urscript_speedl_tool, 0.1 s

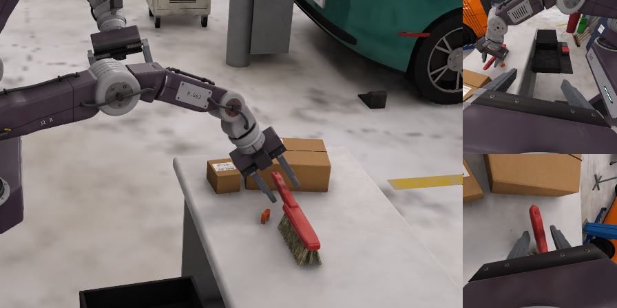R 172 865 1476, 55 83 13, 80 -56 20, 51. L -196 688 1607, 29 52 -80, -96 19 -23, 110. Camera 927, 3 47 88, 100 -6 0

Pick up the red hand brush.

speedl(in_tool([0.002, -0.002, 0.011, 0.00, 0.00, 0.00]), a=5) # right
rq_move(137) # right
speedl(in_tool([0.000, 0.000, 0.000, 0.00, 0.00, 0.00]), a=5) # left
rq_move(0) # left
